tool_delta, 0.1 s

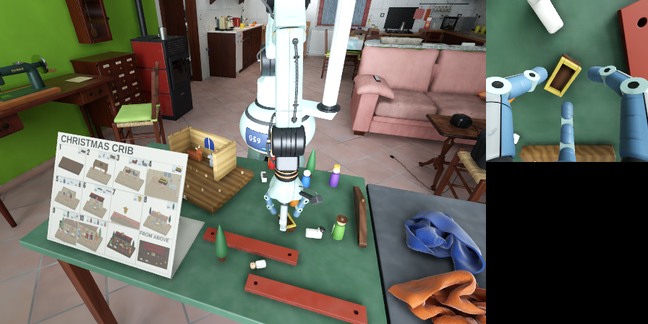R 121 519 523, 7 100 3, -95 7 -30, 58, tips 0 -37 147, 32 19 147, -32 19 147. Base. Camera 559, 0 54 84, 100 0 0

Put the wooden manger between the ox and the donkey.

R500501520500500500501t500499500i500499500m500500500 B500500500
